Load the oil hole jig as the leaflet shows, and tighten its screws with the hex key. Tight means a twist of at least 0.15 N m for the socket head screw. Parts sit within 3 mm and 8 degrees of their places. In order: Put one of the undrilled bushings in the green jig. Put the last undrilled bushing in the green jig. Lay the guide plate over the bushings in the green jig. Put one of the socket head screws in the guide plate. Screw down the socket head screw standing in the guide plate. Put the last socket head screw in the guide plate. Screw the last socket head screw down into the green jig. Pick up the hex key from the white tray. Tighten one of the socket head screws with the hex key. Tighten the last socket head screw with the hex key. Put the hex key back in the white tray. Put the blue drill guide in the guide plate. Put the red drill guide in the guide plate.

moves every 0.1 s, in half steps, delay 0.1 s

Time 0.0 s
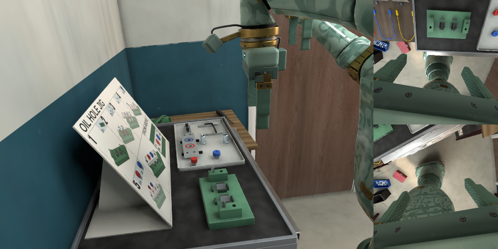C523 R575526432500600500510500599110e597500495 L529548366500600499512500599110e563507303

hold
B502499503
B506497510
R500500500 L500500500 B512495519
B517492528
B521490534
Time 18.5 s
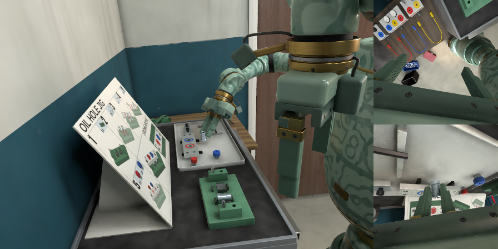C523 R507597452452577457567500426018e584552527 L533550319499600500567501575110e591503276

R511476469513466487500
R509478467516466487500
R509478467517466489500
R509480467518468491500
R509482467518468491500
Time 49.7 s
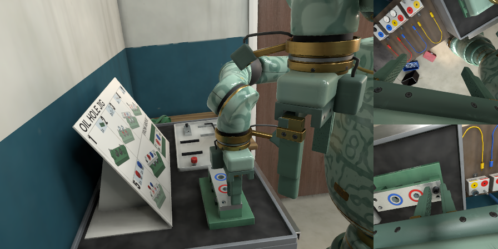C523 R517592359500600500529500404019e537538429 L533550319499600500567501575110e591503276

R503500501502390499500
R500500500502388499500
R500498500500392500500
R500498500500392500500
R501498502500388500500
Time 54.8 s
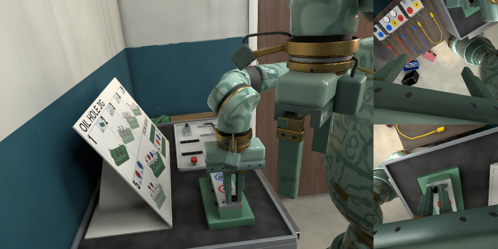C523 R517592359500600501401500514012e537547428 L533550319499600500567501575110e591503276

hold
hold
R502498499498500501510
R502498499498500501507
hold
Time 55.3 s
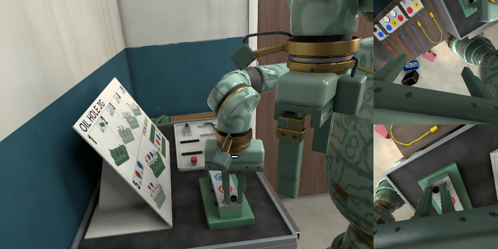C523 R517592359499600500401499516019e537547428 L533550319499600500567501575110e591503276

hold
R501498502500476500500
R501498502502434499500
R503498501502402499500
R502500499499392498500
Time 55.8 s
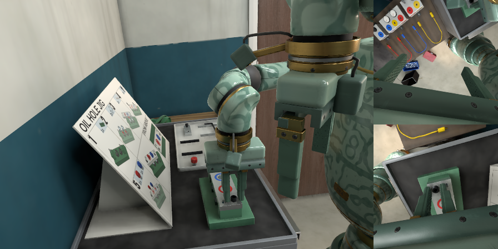C523 R517592359500600500403500475019e537544429 L533550319499600500567501575110e591503276

R500500500499390498500e499490503
R501500502500390500500
R503498501501390502500
R503498501503390501500
R500498500502392499500
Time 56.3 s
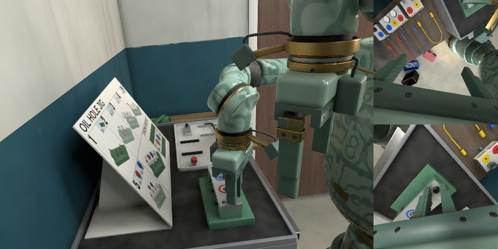C523 R518592359500600500479500402019e537540429 L533550319499600500567501575110e591503276

R500498500499390498500
R501498502500390500500
R501498502500392500500
R502498499502390499500e503492498
R500500500500390500500
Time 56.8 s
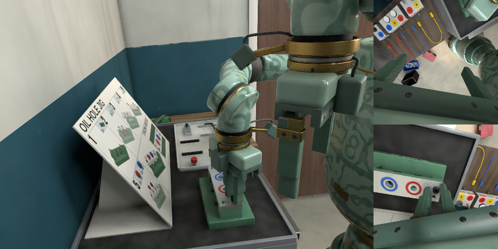C523 R518592359500600500564500424019e538536429 L533550319499600500567501575110e591503276

R500500500500390500500
R501498502500390500500
R503498501502392499500
R501498502502390499500
R500498500500388500500
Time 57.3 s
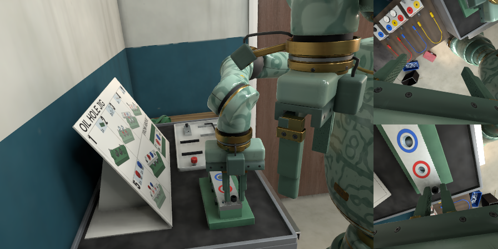C523 R518592359500600501597500523019e539533428 L533550319499600500567501575110e591503276

R500500500500390500500
R500500500500390500500
R501498502502390499500
R501498502502390499500e501498502
R500498500500390500500
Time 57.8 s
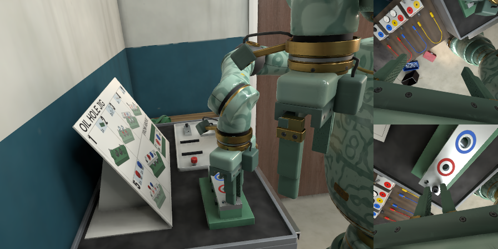C523 R517592359500600500532500595019e539531428 L533550319499600500567501575110e591503276

R500500500500392500500
R501500502502392499500
R503500501502412499500
R502498499500456500500
hold
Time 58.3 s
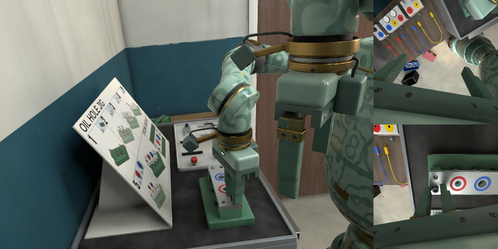C523 R517592359500600500464500593019e539530428 L533550319499600500567501575110e591503276

hold
R501498502500500500489
hold
hold
hold
R500500500500508500496
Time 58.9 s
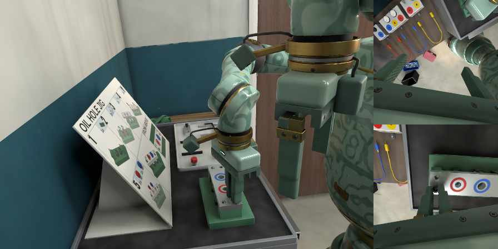C523 R517592359500600500464500593011e539530428 L533550319499600500567501575110e591503276

R500500500500546500500
R500500500500586500500
R501500502500606500500
R501500502498610501500
R501500502498610501500e495512503
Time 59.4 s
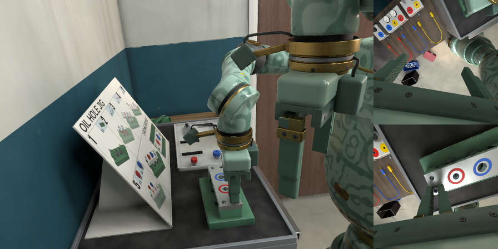C523 R517592359500600500534500594011e539531428 L533550319499600500567501575110e591503276

R501500502500610500500
R501498502500610500500
R501498502498610501500
R501498502498610501500
R502498503500610500500
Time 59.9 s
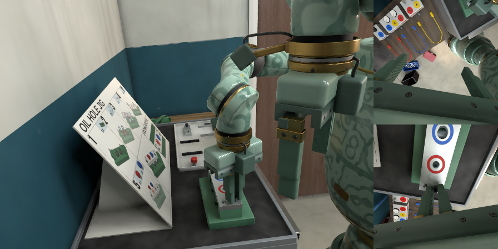C523 R517592358500600500598500522011e539533428 L533550319499600500567501575110e591503276

R502498503500612500500e497514502
R502498503500612500500
R504498502500608500500
R504498502500610500500
R504498502500610500500
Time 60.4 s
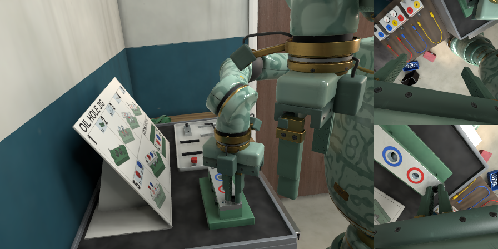C523 R517592359500600500570500429011e538536429 L533550319499600500567501575110e591503276

R504498502500610500500
R504498502500608500500
R504498502498608501500e495522503
R506498501498610501500
R504498499500612500500
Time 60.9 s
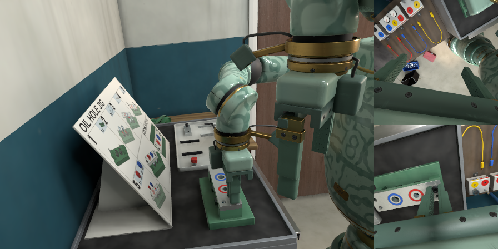C523 R517592359500600500488500401011e537540429 L533550319499600500567501575110e591503276

R504498499500610500500
R504498499498610501500
R504498499497610499500
R504498499497608499500
R504498499497610499500
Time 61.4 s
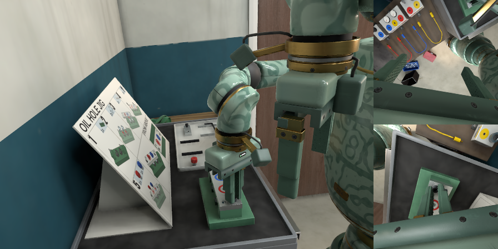C523 R517592359500600500409500458011e537544429 L533550319499600500567501575110e591503276

R503498498500602500500
R503498498500566500500
hold
hold
R502498499498500501500
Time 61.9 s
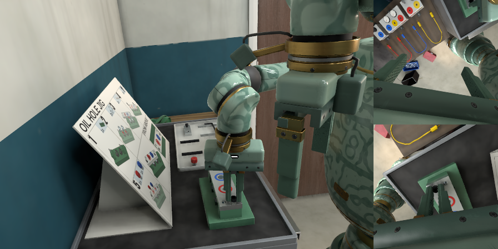C523 R517592359500600501401500516011e537546428 L533550319499600500567501575110e591503276

hold
hold
R502498499500498500510
R502498499500498500508
R502498499500492500500
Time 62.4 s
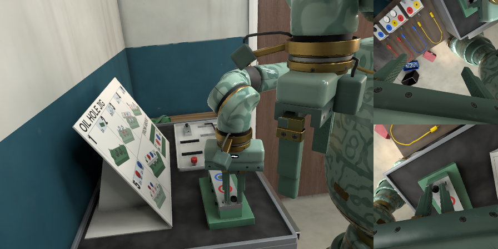C523 R517592359500600500401500516021e537546428 L533550319499600500567501575110e591503276

R501498502500456500500
R501500502500416500500
R501500502499394498500e498490501
R502498499502390499500
R500498500500390500500
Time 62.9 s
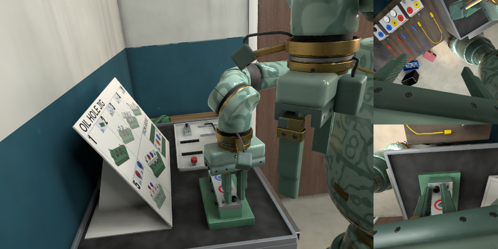C523 R517592359500600500410500456019e537543429 L533550319499600500567501575110e591503276

R501500502500390500500
R501498502500390500500
R502498499502390499500
R502498499502390499500
R501500502500390500500
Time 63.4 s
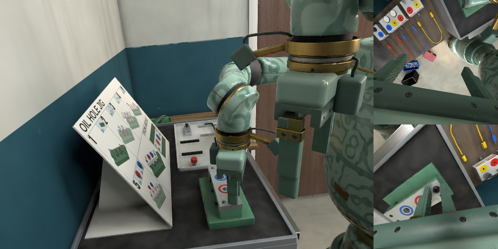C523 R517592359500600500489500401019e538538429 L533550319499600500567501575110e591503276

R501498502500388500500e501494504
R501498502500390500500
R502500499500390500500
R500500500500390500500
R500498500502388499500
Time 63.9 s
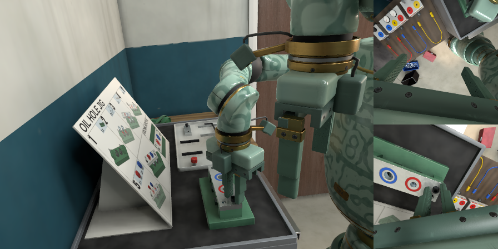C523 R518592359500600500578500438019e538536429 L533550319499600500567501575110e591503276

R500498500502390499500
R501498502500390500500
R501498502500388500500
R501498502500390500500
R502500499500390500500
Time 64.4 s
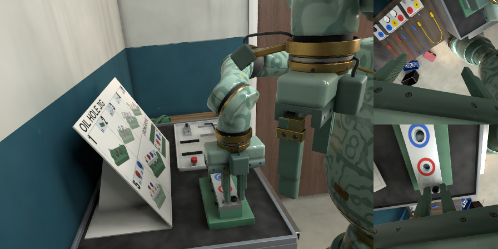C523 R517592359500600500590500543019e539532428 L533550319499600500567501575110e591503276

R500500500502392499500
R500498500502390499500
R501498502502390499500e501498502
R501498502500390500500
R501500502500390500500
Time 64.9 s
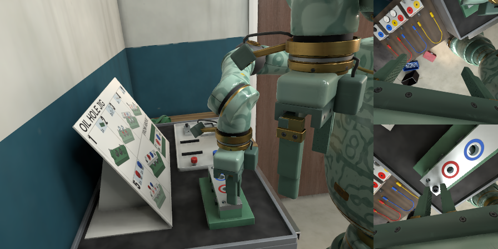C523 R517592359500600500513500599019e539531428 L533550319499600500567501575110e591503276

R500500500502398499500
R502498499502434499500
R502498499500476500500
hold
hold
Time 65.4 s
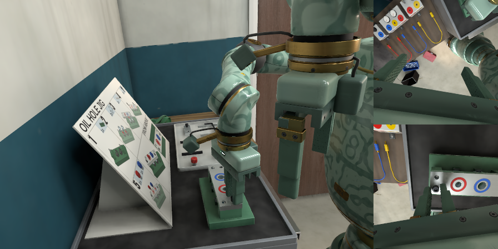C523 R517592359500600500464500593019e539530428 L533550319499600500567501575110e591503276

hold
R501498502500500500489
hold
hold
hold
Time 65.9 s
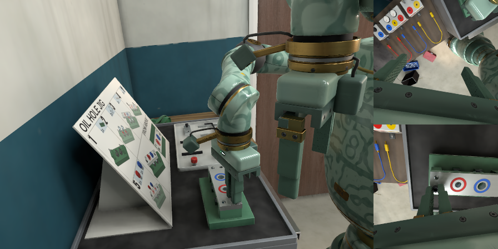C523 R517592359500600500464500593011e539530428 L533550319499600500567501575110e591503276

R500498500500508500496
R500498500500546500500
R500498500500584500500
R501498502498604501500
R501498502498608501500
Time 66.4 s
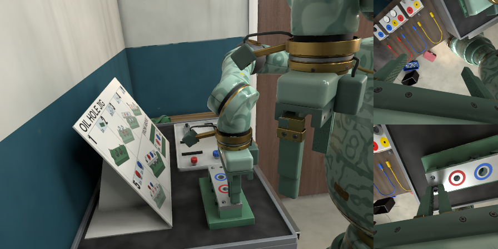C523 R517592359500600500514500599011e539530428 L533550319499600500567501575110e591503276

R501498502500612500500
R501498502500610500500e497514502
R501498502500610500500
R501498502498610501500
R501498502498610501500
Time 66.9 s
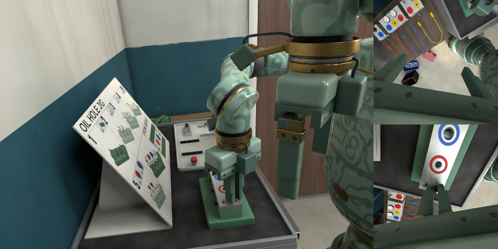C523 R517592358500600500595500531011e539533428 L533550319499600500567501575110e591503276

R502498503500610500500
R502498503500610500500
R502498503500610500500
R504498502500608500500
R504498502500610500500
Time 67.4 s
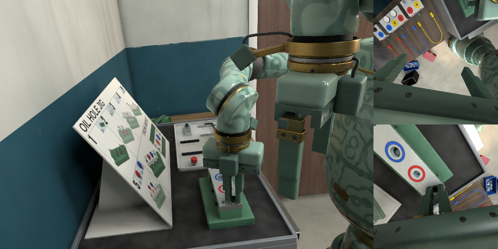C523 R517592359500600500577500436011e538535429 L533550319499600500567501575110e591503276

R504498502500612500500e497518502
R504498502500608500500
R504498502500610500500
R504498502498608501500
R506498501498610501500
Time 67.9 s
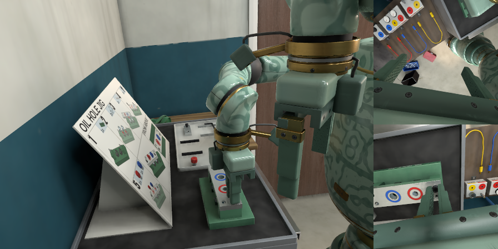C523 R517592359500600500487500401011e537539429 L533550319499600500567501575110e591503276

R504498499500612500500
R504498499499608498500
R504498499500608500500
R504498499498610501500e498522497
R504498499498610501500
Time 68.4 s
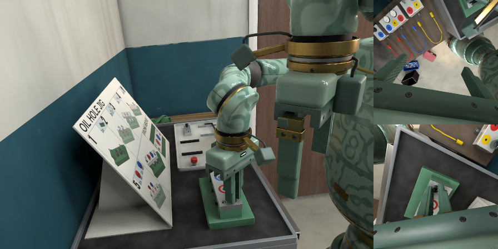C523 R517592359500600500414500449011e537543429 L533550319499600500567501575110e591503276

R504498499497610499500
R503498498497602499500
R503498498498562501500
R502498499500524500500
hold
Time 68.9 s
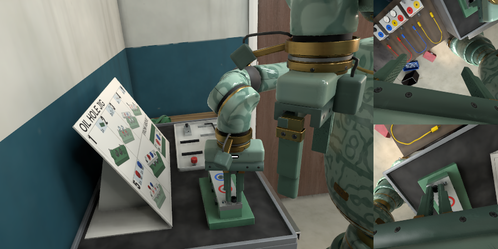C523 R517592359500600500401500516011e537546429 L533550319499600500567501575110e591503276

hold
R502498499498498501510
R502498499498498501508
hold
hold
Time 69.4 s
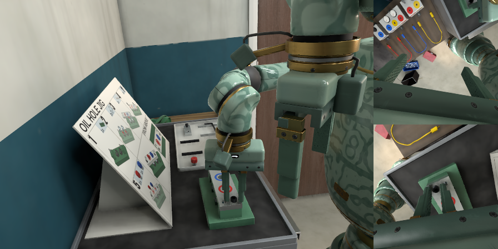C523 R517592359499600500401499516019e537546429 L533550319499600500567501575110e591503276

R501498502500494500500
R501498502502458499500
R502498499502416499500
R502500499500396500500
R501500502500394500500
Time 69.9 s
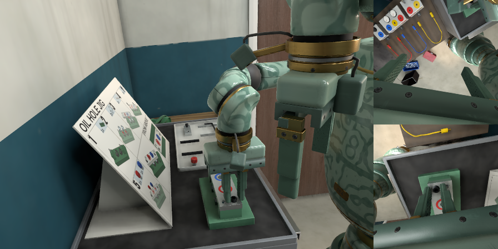C523 R517592359500600500406500467019e537543429 L533550319499600500567501575110e591503276

R501500502502392499500
R500498500502392499500
R502498499500394500500e501490502
R501498502500396500500
R501498502500394500500
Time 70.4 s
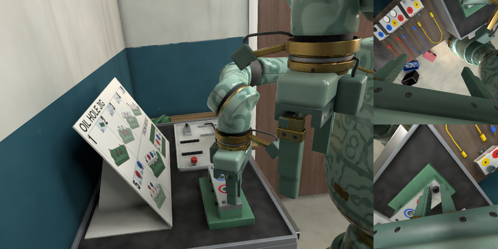C523 R517592359500600500475500403019e537539429 L533550319499600500567501575110e591503276

R501498502502392499500
R502498499502394499500
R502498499500394500500
R500500500499394498500
R499500503500394500500
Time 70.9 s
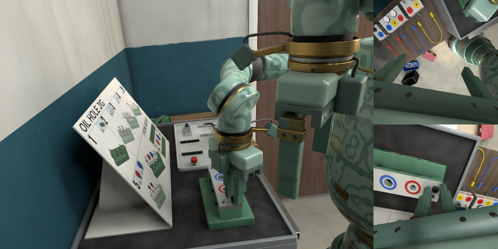C523 R517592359500600500566500425019e538535429 L533550319499600500567501575110e591503276

R501498502500392500500e500496500
R503498501500394500500
R500498500502394499500
R500500500502394499500
R500498500500394500500
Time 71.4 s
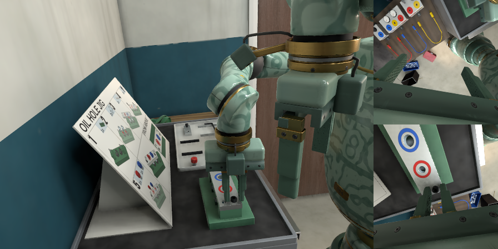C523 R517592359500600501599500513019e539533428 L533550319499600500567501575110e591503276

R501498502500394500500
R501498502500392500500
R503500501502392499500
R502500499502394499500
R500498500500394500500
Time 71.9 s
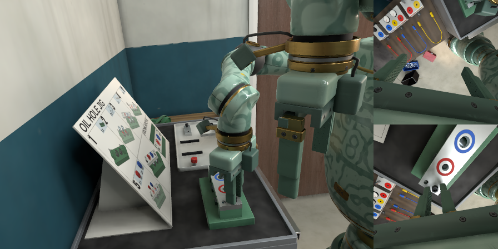C523 R517592359500600501535500594019e539531428 L533550319499600500567501575110e591503276

R501498502500396500500
R501498502500398500500
R500500500502420499500
R500502500502448499500
R500502500500474500500
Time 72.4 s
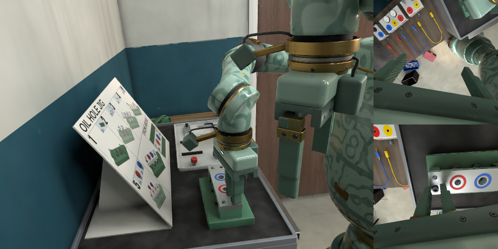C523 R517592359500600500468500595019e540529428 L533550319499600500567501575110e591503276

hold
hold
hold
R503498501500500500489
hold
hold
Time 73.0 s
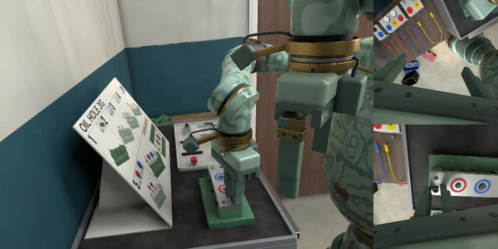C523 R517592359500600500464500593011e540529428 L533550319499600500567501575110e591503276

hold
R500500500500508500500
R500500500500544500496e498508501
R501500502500584500500
R501500502500604500500
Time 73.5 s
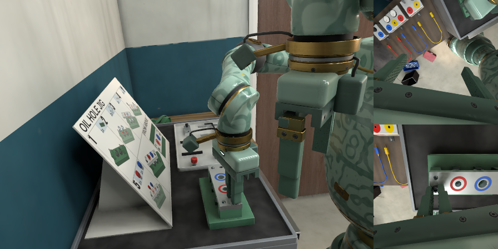C523 R517592359500600500485500599011e539530428 L533550319499600500567501575110e591503276

R501500502500606500500
R501500502498606501500
R501498502498606501500
R501498502500608500500e497514502
R501498502500608500500
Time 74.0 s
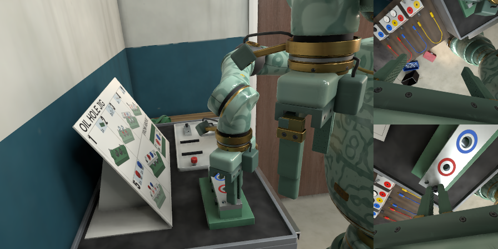C523 R517592359500600500580500560011e539532428 L533550319499600500567501575110e591503276

R501498502500608500500
R502498503498610501500
R502498503498608501500
R502498503500606500500
R504498502500606500500
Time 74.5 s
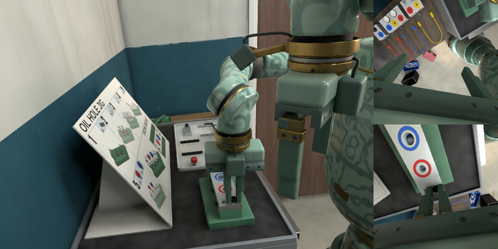C523 R517592359500600500597500475011e538535429 L533550319499600500567501575110e591503276

R504498502500608500500
R504498502500608500500
R504498502500606500500e497516499
R504498502500606500500
R504498502500608500500
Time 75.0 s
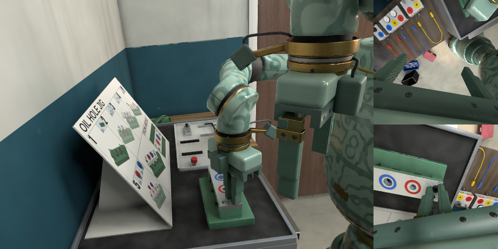C523 R517592359500600500533500406011e538538429 L533550319499600500567501575110e591503276

R506498501500608500500
R504498499498600501500
R504498499497564499500
R504498499499524498500
hold
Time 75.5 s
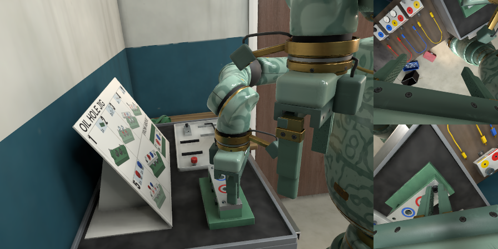C523 R517592359500600499457499410011e537540429 L533550319499600500567501575110e591503276

hold
R504498499500498500517
hold
hold
hold
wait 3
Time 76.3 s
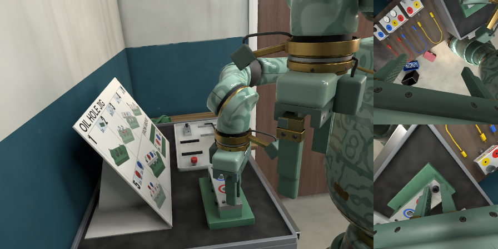C523 R517592359500600500457500410028e537540429 L533550319499600500567501575110e591503276

hold
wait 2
R501492504
R500486507500496500500
R497480521500490500500
R494480538500482500500
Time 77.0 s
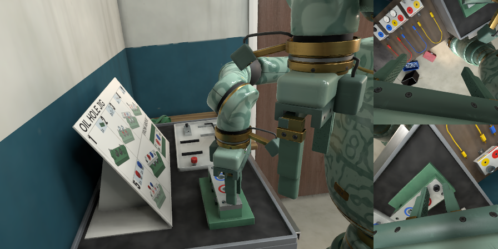C523 R517590361500600500461500408028e537538431 L533550319499600500567501575110e591503276

R490480557500474500500
R487482571500468500500
R485488582502462499500
R485494587502460499500
R484496588502460499500e498498583
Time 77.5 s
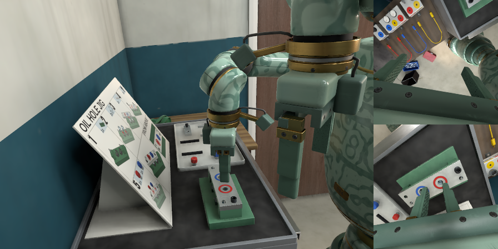C523 R514586377500600500486500401028e534534450 L533550319499600500567501575110e591503276

R485496587502460499500
R484498588502460499500
R484500585500462500500
R485502587499462498500
R485502587502460499500
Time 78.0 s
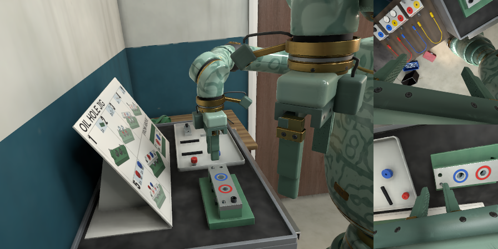C523 R509586402500600499526499404028e536534471 L533550319499600500567501575110e591503276

R484502588502460499500
R484502585502460499500
R484502588500460500500
R485502587500460500500
R485504587502460499500
